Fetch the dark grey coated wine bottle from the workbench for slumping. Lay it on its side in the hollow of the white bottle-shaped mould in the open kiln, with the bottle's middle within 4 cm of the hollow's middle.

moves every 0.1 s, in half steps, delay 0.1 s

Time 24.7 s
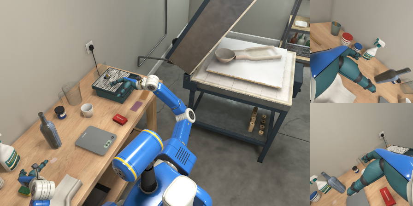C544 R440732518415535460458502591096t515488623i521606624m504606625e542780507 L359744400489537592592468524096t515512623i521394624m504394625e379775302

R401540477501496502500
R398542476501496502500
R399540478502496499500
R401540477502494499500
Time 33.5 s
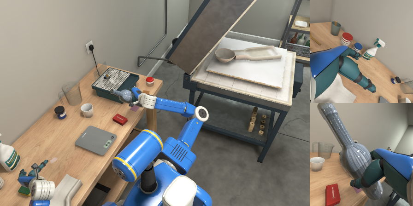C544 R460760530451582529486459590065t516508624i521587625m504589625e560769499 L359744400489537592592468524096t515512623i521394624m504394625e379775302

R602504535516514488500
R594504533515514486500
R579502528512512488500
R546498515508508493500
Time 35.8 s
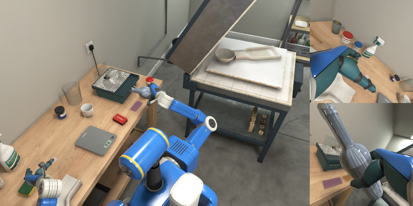C544 R489762542463581544490449585065t516508624i521587625m504589625e576787496 L367745402488537592591467525096t515512623i521394624m504394625e388775304

B481465506
B480461507
B478457508
B476453509
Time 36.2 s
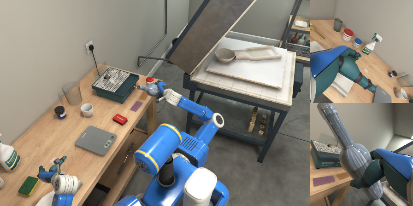C544 R499762547462581544489449585065t516508624i521587625m504589625e589787503 L379745405487537592591468526096t515512623i521394624m504394625e404775308

B473450509
B472447510
B471444510
Rt501543490m501484498 B470441511
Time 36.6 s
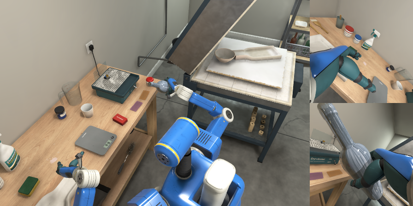C544 R517762556461581543486449585065t516508624i521587625m504589625e607787514 L401745411484537591590468529096t515512623i521394624m504394625e426775315

B468439511
B466436512
B466435512
B465434512
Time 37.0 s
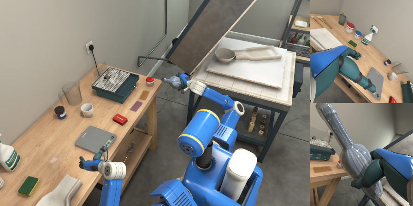C544 R537762568460581542484449584065t514508624i522586625m505589625e628787529 L426745419481537591589467532096t515512623i521394624m504394625e454775323

B464431512
Rt505543490 B464430513
B464429513
B463429513
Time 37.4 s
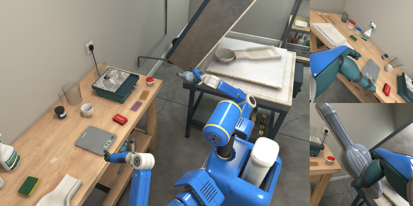C544 R556762579458581540481449584065t514508624i522586625m505589625e651787545 L450745427479537590588468534096t515512623i521394624m504394625e485775334

B462428513
B463429513
B463429513
B464431513
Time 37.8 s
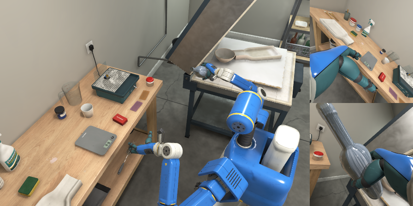C544 R582762596456581538478449583065t515508624i522586625m505589625e675787563 L482744440475537589587468538096t515512623i521394624m504394625e517775346

B464431512
B464431512
B465433512
Rt505544490i498473497 B466435512
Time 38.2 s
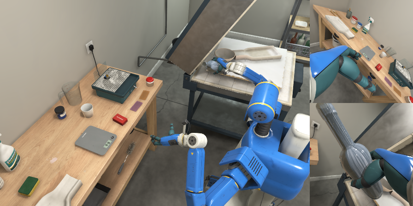C544 R603762611455581537475449582065t515508624i522586625m505589625e698787582 L509745451472537588585468541096t515512623i521394624m504394625e547775359

B467437512
B468439511
B470442511
B471444510
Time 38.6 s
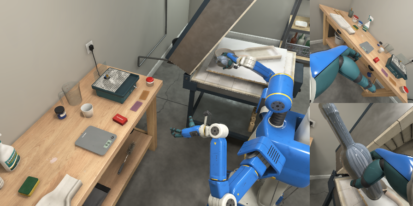C544 R623763626454581535472449581065t516507624i520587625m505589625e718787600 L534744463469537587584468544096t515512623i521394624m504394625e575775372

B472447510
B474451509
B476454508
B478458507
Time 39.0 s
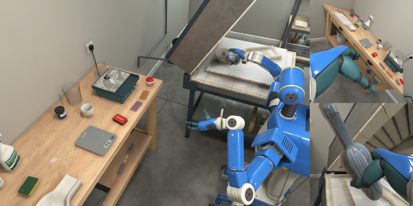C544 R637763637453581534470449581065t516507624i520587625m505589625e734787615 L552744473466537586583468546096t515512623i521394624m504394625e598775383

B479461507
B481465507
B484469506
B486473505
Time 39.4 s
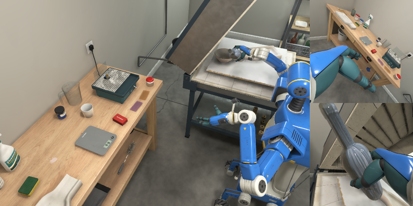C544 R650763649452581533468449580065t516507624i520587625m505589625e746787627 L569744482464537586582468548096t515512623i521394624m504394625e614775392

B489478504
B491483503
B493487502
B495491502
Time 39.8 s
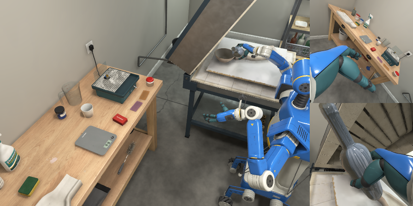C544 R657763655452581532467449580065t516507624i520587625m505589625e753787634 L578744487463538585581468549096t515512623i521394624m504394625e624775398

Rt502544490i500473497m500485498
hold
hold
hold
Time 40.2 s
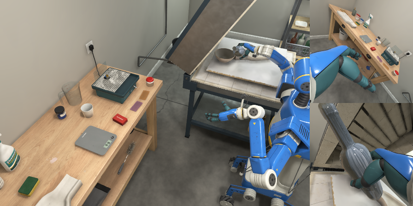C544 R658763656452581532467449579065t516507624i521587625m504589625e754787636 L580744488463537585581468549096t515512623i521394624m504394625e626775399

hold
hold
hold
hold
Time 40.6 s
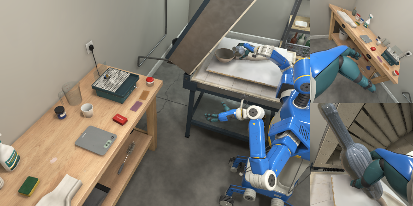C544 R658762655452581532467449579065t516507624i521587625m504589625e754787636 L579744487463537585581468549096t515512623i521394624m504394625e626775399

hold
R523500519499504494500
R543508542496508486500
R559514565495512480500
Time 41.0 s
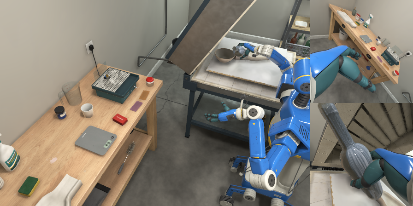C544 R659763657453582532467450580065t516507624i521587625m504589625e755787635 L579744487463537585581468549096t515512623i521394624m504394625e626775399

R565514571496514477500
R567516574496514477500
R567518574496514477500
R570518575495516475500
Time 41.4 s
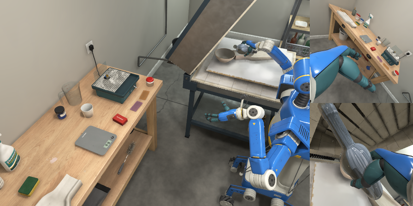C544 R673768673470590532467459585065t515508624i521587625m504589625e759789633 L579744488463537585581468549096t515512623i521394624m504394625e626775399

R571516577495516475500
R568516576496516474500
R568518576497514476500e508490498
R568518576497514476500
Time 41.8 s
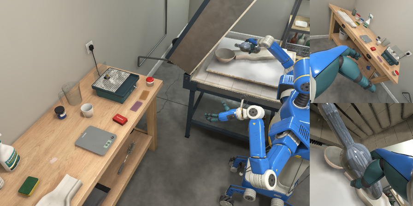C544 R688774690490595531471468590065t515508624i521587625m504589625e762787632 L579744488463537585581468549096t515512623i521394624m504394625e626775399

R568518576496514477500
R568516576495516475500
R568516576495516475500
R568518576497514476500
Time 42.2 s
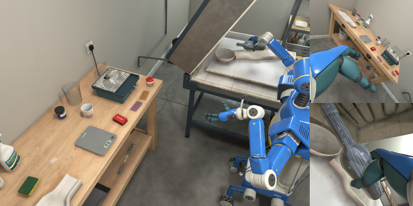C544 R702779706509596526475476594065t516508624i521587625m505589625e764784632 L579744488463537585581468549096t515512623i521394624m504394625e626775399

R568522576497514479500
R567524574497512479500
R566524573498512480500e491456505 Le499500498
R562526570499510482500
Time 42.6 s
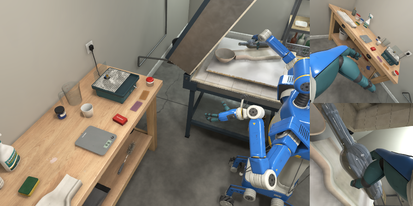C544 R717785722525594521481483597065t516508624i521587625m505589625e763777633 L579744488463537585581468549096t515512623i521394624m504394625e626775399

R560524567499508487500
R552524557498506489500
R542520547499504491500
R524506525501502495500
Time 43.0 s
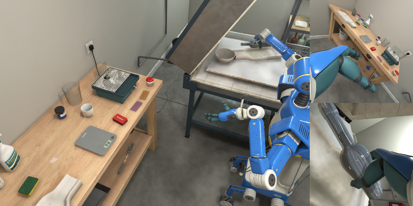C544 R728791735534592518485487598065t516508624i521587625m505589625e759770634 L579744488463537585581468549096t515512623i521394624m504394625e626775399

hold
R500490496
hold
hold
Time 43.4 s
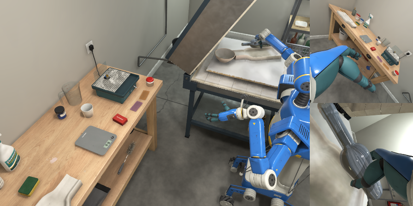C544 R731793739537591518486487598065t516508624i521587625m505589625e757769635 L579744488463537585581468549096t515512623i521394624m504394625e626775399

R511510487502502499500
R524528477502504499500
R530540473502506499500
R526538478502504499500e531514486
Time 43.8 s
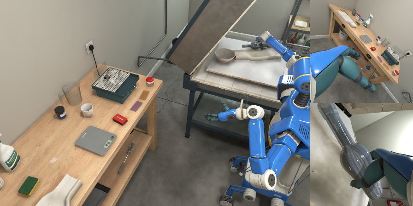C544 R733797737537591518487486598065t516508624i521587625m505589625e760772634 L579744488463538585581468549096t515512623i521394624m504394625e626775399

R516536484
R507532489500502500500
R500524493
R501518495
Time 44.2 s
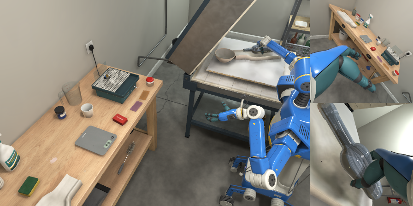C544 R737807734538591517489486598065t516508624i521587625m505589625e766775631 L579744488463537585581468549096t515512623i521394624m504394625e626775399

R500506496
hold
hold
hold
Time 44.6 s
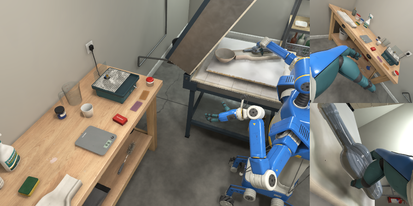C544 R737808734538591517489486598065t515508624i521587625m505589625e766776631 L579744487463537585581468549096t515512623i521394624m504394625e626775399

hold
R503502498t501523498i500486500m500492499
Rt501500500i500499500m500499500
Rt500498500i500502500m500502500
Rt500497500i500504500m500504500
Rt501489500i500509500m500510500
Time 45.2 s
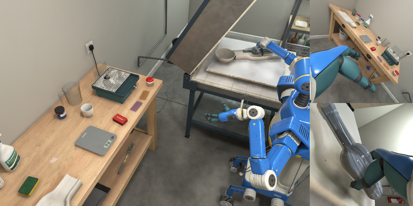C544 R737809734538591517489486598070t514505624i521589625m505590625e766776631 L579744487463537585581468549096t515512623i521394624m504394625e626775399

Rt501483499i500516499m500516500
Rt501488499i500515498m500509500
Rt501493499i500507499m500502500
Ri500498501
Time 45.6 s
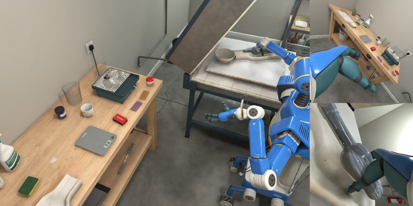C544 R737809734538591517489486598096t514494624i521606624m504604625e766776631 L579744487463537585581468549096t515512623i521394624m504394625e626775399

Rt502495499
R501492497t502494499i500496502
R501480497i500497501
R501464497t502496499i500496501
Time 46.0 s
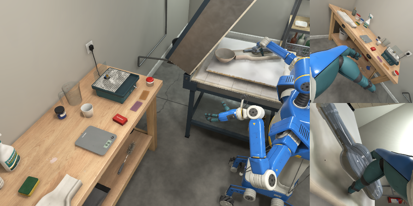C544 R737808734538591517489486598096t514491624i521604625m504603626e766776631 L579744488463537585581468549096t515512623i521394624m504394625e626775399

R501446497t502498499
R501432497t500502501i500501500
R500420496502500499500i500504499
R499412482506500499500
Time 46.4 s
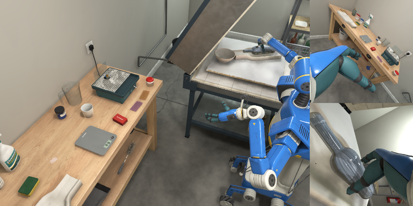C544 R737798734538591517489486598096t516489623i521598627m504603626e765772632 L579744487463537585581468549096t515512623i521394624m504394625e626775399

R498408457513500499500i500503499e522508490
R500416433518500499500e542524477
R499428415522500498500e557524467
R498436410525500499500t499501500
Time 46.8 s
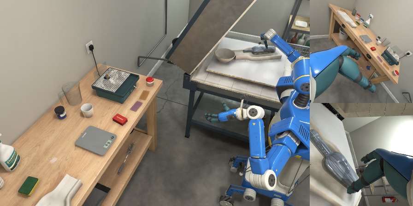C544 R736781725538589526489477597096t516491624i521600626m504603626e769773629 L579744488463537585581468549096t515512623i521394624m504394625e626775399

R498446418525502499500
R498462438518502499500
R498482469
hold
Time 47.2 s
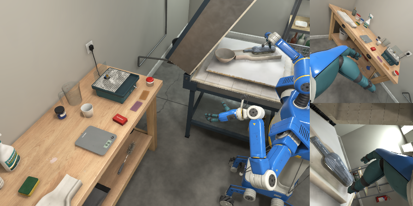C544 R736772712539584539489463592095t515492624i521600626m504603626e778777624 L579744487463537585581468549096t515512623i521394624m504394625e626775399

hold
hold
hold
hold
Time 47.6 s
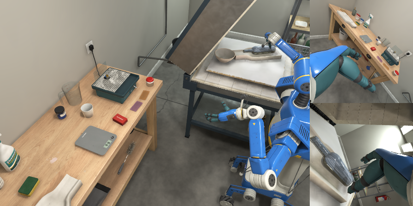C544 R736772711539584539489463592095t515492624i521600626m504603626e778778623 L579744487463537585581468549096t515512623i521394624m504394625e626775399

hold
R502498499
hold
hold
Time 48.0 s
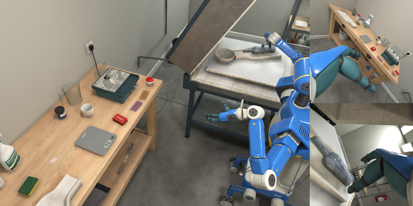C544 R736772711539584539489463592095t515492624i521600626m504603626e778777623 L579744487463537585581468549096t515512623i521394624m504394625e626775399

R501496497
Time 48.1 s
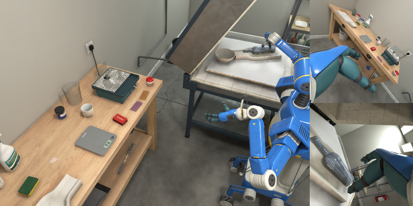C544 R736772711539584539489463592095t515492624i521600626m504603626e778777623 L579744487463537585581468549096t515512623i521394624m504394625e626775399

hold
hold
hold
hold
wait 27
done
